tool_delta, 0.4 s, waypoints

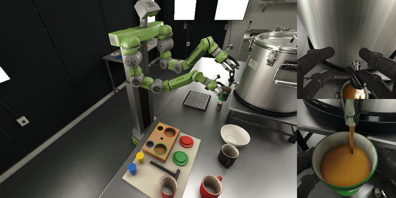R 525 615 837, 84 50 -20, -23 0 -97, 69, tips 18 -45 147, 18 40 147, -18 38 146, -18 -41 147. L 555 432 854, 70 58 -42, -51 0 -86, 33, tips 18 25 146, 18 -25 147, -18 -25 147, -18 25 147. Base. Camera 751, -5 60 79, 100 8 0

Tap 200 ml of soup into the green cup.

R501500500500500500485t500506500i500485498m500487498r500516498 L503508504500500500501t500500500i500500499m500500499r500497500 B500500500
